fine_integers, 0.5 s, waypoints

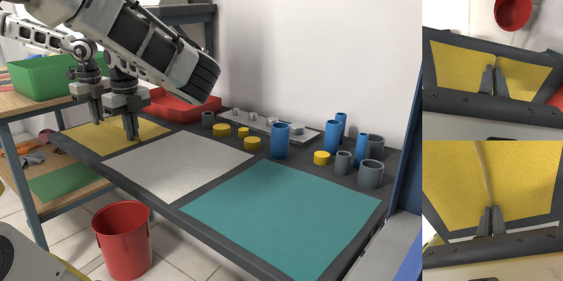R 392 -49 13, 1 0 -100, 95 -32 0, 4. L 453 130 14, 0 0 -100, 95 -32 0, 5. Base. Camera -208 -585 335, 81 41 -41, 43 -90 -4
39190,-4891,1348,25510,18293,71,431,45265,12979,1351,25533,18262,58,468,0,0,0

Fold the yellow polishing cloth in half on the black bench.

39220,-4983,2098,25519,18246,48,662,45268,13074,2101,25504,18303,47,0,-20,-1,0
